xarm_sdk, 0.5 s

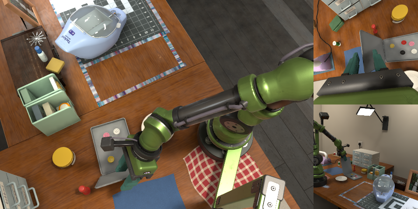R 232 241 911, 29 48 -83, 60 -76 -23, 41. Camera 115 317 1649, 13 -36 -92, -95 -32 -1
arm.set_servo_cartesian([232.3, 241.0, 910.9, -164.5, -30.4, 30.4])
arm.set_gripper_position(374)

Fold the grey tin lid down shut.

arm.set_servo_cartesian([244.2, 226.1, 917.1, -162.1, -29.9, 25.2])
